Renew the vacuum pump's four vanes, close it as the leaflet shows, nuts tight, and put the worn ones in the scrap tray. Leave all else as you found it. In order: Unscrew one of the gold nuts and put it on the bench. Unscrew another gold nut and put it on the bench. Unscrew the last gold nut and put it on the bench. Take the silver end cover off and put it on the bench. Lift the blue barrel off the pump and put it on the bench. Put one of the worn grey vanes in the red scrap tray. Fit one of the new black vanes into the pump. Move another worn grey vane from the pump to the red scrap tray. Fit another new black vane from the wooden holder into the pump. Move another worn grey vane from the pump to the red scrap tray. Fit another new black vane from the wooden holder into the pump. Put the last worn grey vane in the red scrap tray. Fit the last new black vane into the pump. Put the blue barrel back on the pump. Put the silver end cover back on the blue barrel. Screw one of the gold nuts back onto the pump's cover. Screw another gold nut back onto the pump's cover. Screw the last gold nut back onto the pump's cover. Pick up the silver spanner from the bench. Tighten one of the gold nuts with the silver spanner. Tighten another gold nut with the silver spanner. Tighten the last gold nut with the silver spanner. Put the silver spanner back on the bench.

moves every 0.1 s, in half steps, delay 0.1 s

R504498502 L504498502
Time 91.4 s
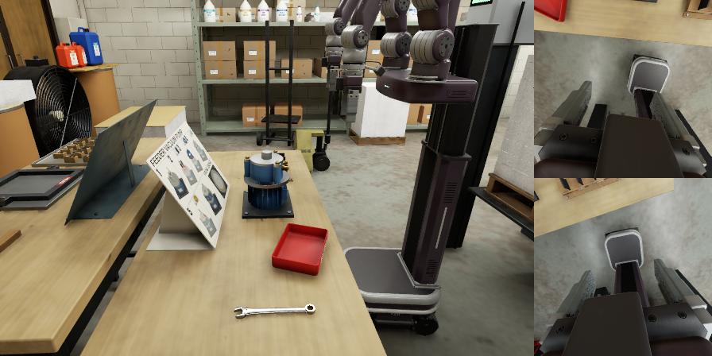C523 R568550595500600500507500600094e608439613 L564559501499600500506500600094e598443517

B501502500
B504507501
B509514502
B514522503
B518529503
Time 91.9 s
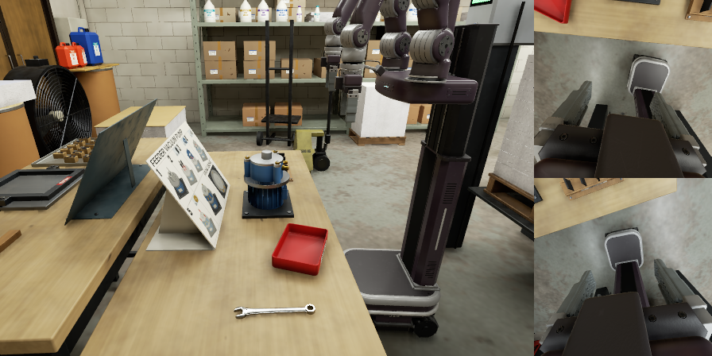C523 R566549591500600500507500600094e606439610 L562558498499600499506501600094e596443514

B522535504
B525541505
B528546506
B531550506
B533553507
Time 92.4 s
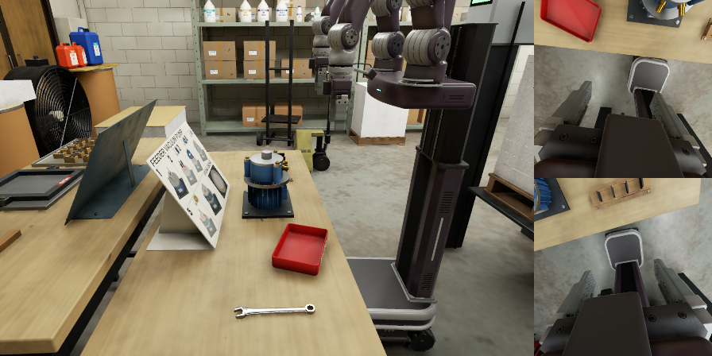C523 R550550568500600500505500600094e592439589 L548559474499600500504500600094e584443493

B534556507
B535558507
B536559508
B537559508
B536558507
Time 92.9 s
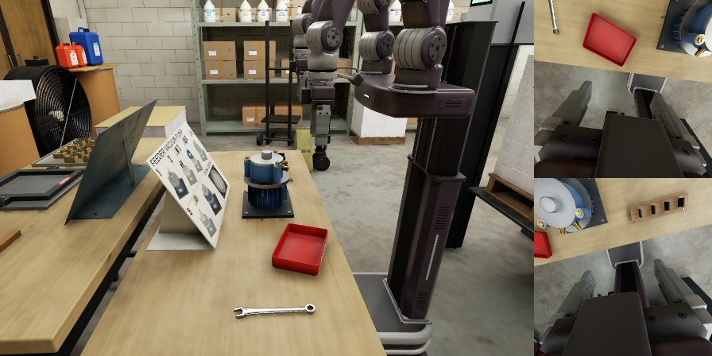C523 R529550534501600500502500600094e571439558 L530559441500600500501500600094e566443462

B534556507
B533554507
R504498504 B531550506
B528545505
B525540505
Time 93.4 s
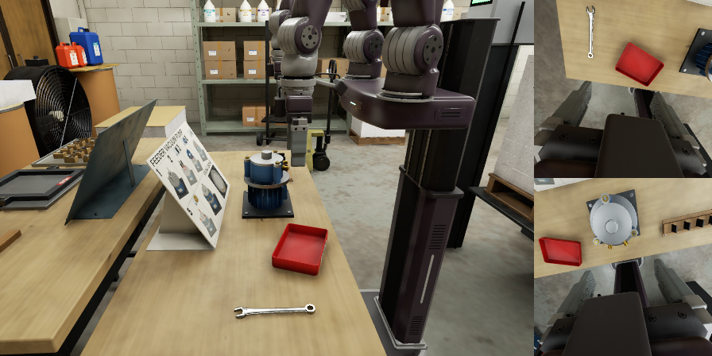C523 R509550500501600501499499600094e548439521 L512559406500600500498500600094e546443425

B522535505
B517529504
B513522503
B509514502
B505507501
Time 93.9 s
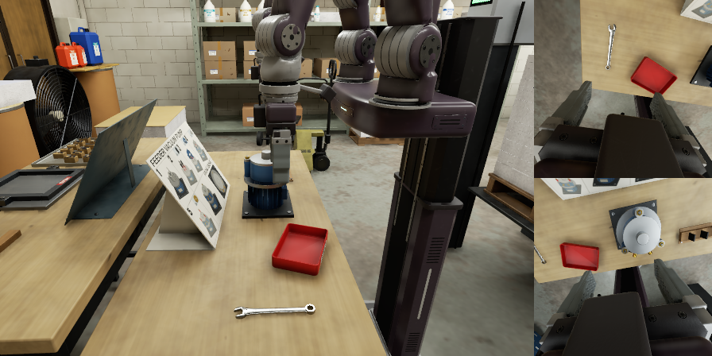C523 R501550484501600501498499600094e540439507 L505559391500600500497500600094e539443411

hold
hold
hold
hold
R502502505500500500460 L500496500500502500460
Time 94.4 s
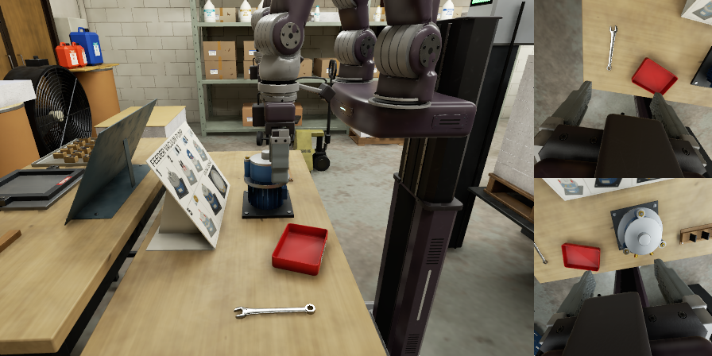C523 R500550484500600500498500600094e539439505 L505559391500600500497500600094e538443409

R509512540500500500460 L500476509500508500460
R516522580500500500460 L498460526500518500460
R522526599500500500460 L494474560500544500469
R523526601499500502468 L489498588500568500500
R519528599 L484512597500580500500
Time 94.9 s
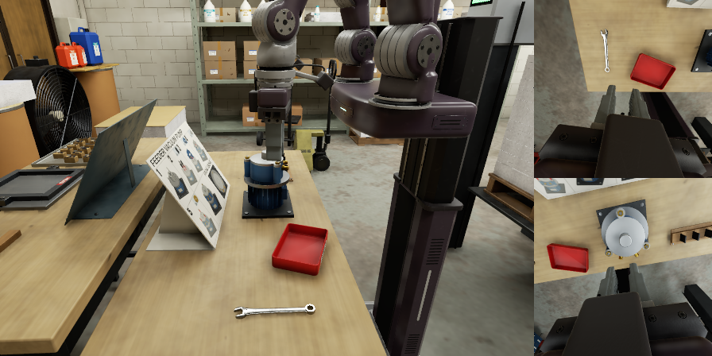C523 R503555500501600499498501600020e538438511 L503554399500600500522500598024e541440414

R518528597 L483516599500582500500
R519528595 L485518600503582499500
R521528596504498500500 L484516597503582499500
R522528599 L485514600502582501500
R522526599 L485514600502582501500
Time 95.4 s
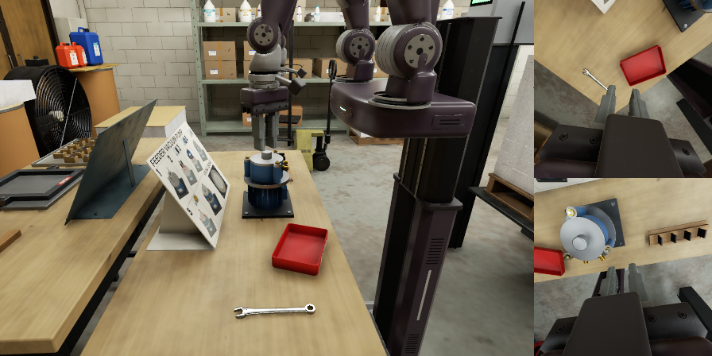C523 R508563526501600499497501600020e535440524 L498558426500600498584501554024e535441427

R522526599 L485516600503582499500
R523528597 L485516600503582499500
R521528596 L485516600504582500500
R521528596 L483516599504584500500
R523526597 L483514599503584499500
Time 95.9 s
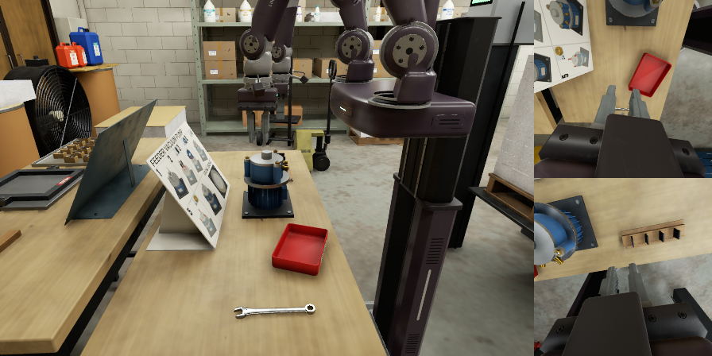C523 R514571552500600499497501600020e531446542 L494563454500600499598499479024e530446442

R523526597 L485514600503582499500
R521526596 L486516598504582500500
R520524589 L484516597504582500500
R515514555 L482516598504582502500
R506504519 L482516597502580501500
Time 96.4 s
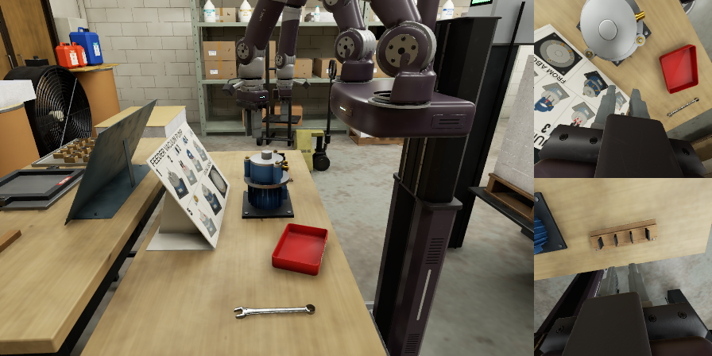C523 R519579577500600499497501600020e533454561 L489567482500600499554499416024e526454458

L485516587503574499500
R502496496502500501500 L489518575504564500500
L493522546504540502500
L499522515
L502514501502502501500
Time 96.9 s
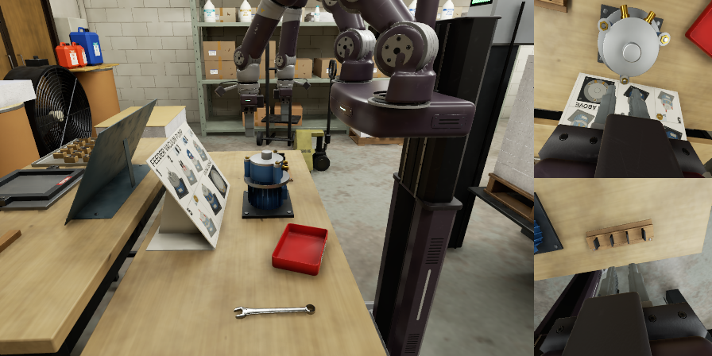C523 R519579578500600500497500600020e533455562 L486573501500600499503499400024e523465470

L502504496
hold
hold
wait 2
R504498497
R504496496 L504498497
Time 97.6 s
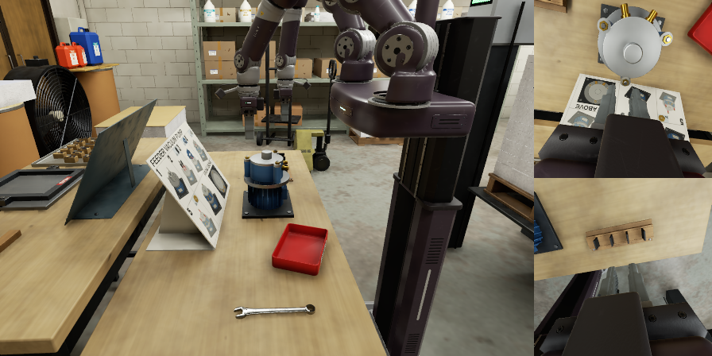C523 R519579578500600500497500600020e533455563 L486574501500600500503500400024e523466471

hold
hold
L502498496
hold
L500508496
L498524495500496500500
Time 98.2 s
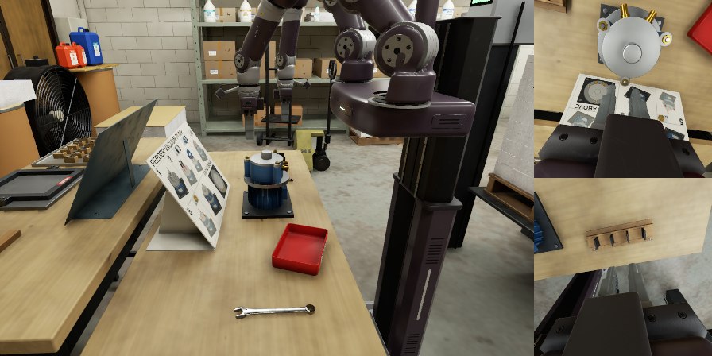C523 R519579578500600500497500600020e534454562 L486574501500600500503500400024e523466471

R501498498 L495538493500494500500
L493540492500494500500
L493540492502492501500
L496540491502492501500
L496536494
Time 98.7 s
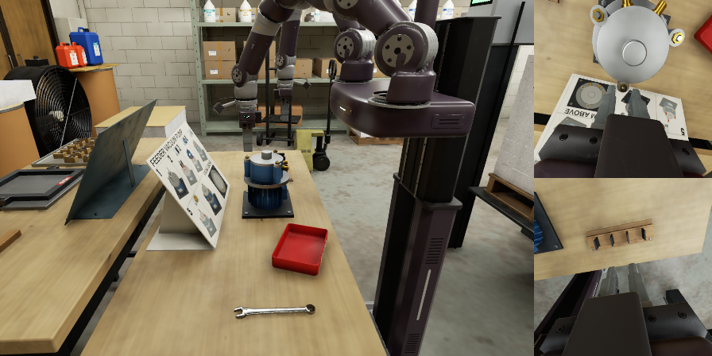C523 R519579578500600500497500600020e534454562 L484585499500600500509500400024e519473472

L500530496
L501520498
hold
L504500497
L504498497500500500476
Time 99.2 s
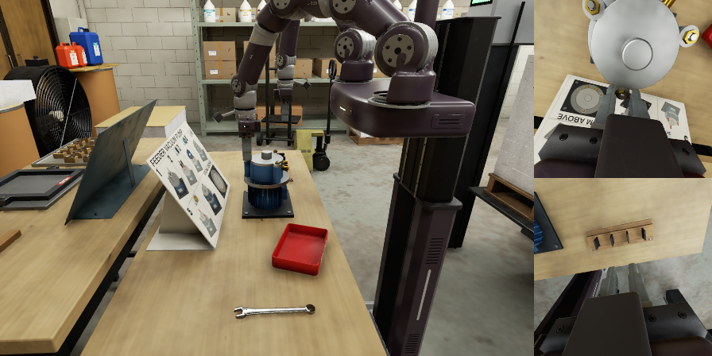C523 R519579578500600500497500600020e534454562 L483591499500600500510500401024e517478473

hold
hold
hold
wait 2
L504498497499452502500
L504498497499406502500
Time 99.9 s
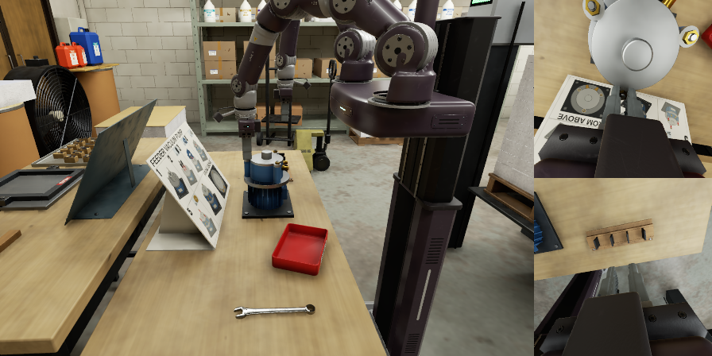C523 R519579578500600500497500600020e534454562 L483591499500600500510500401012e517478473

L504498497500394500500
L504498497500392500500
L504498497500392500500
L502498496500392500500
L502498496500390500500
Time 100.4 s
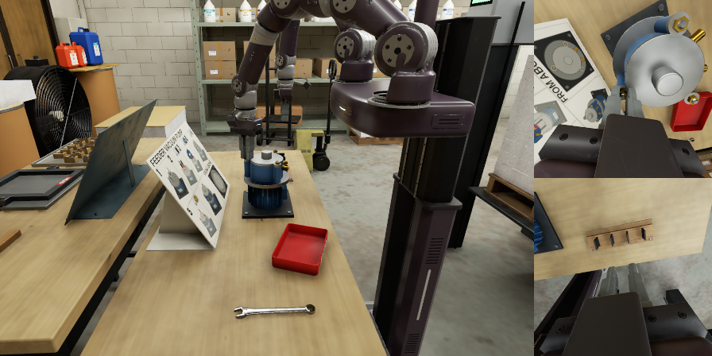C523 R519579578500600500497500600020e534454562 L483591499500600500588500453012e517478473

L502498496498390499500
L502498496498392499500
L502498496499392502500
L502498496499392502500
L502498496499392502500
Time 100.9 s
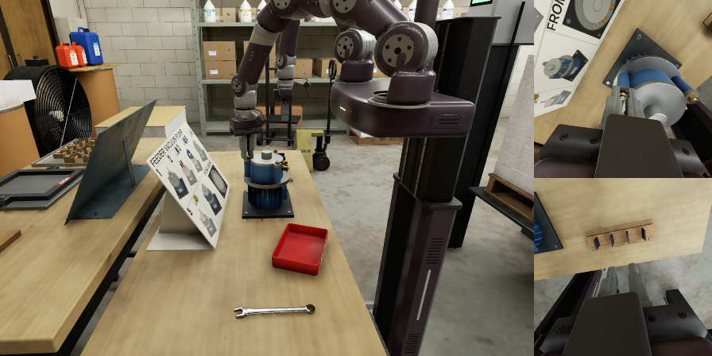C523 R519579578500600500497500600020e534454562 L483591499500600500585500552012e517478473

L502498496499392502500
L502498496500392500500
L502498496500392500500
L502498496499390502500
L502498496499390502500
